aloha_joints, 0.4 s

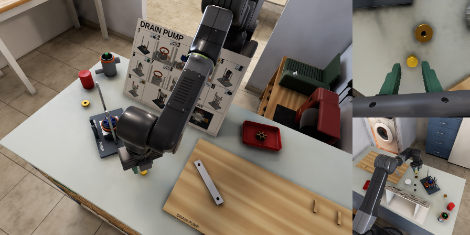R joints -4 69 41 0 70 -49, 770 -12 47, 0 0 -100, -80 60 0, 34. Torso joints 539. Base. Camera 962 153 646, -55 -22 -80, -48 88 9
[-0.076, 1.199, 0.721, -0.001, 1.216, -0.855, 0.31, 0.539, 0.000, 0.000, 0.000]

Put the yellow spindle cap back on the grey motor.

[-0.078, 1.220, 0.729, -0.001, 1.187, -0.853, 0.31, 0.539, 0.000, 0.000, 0.000]
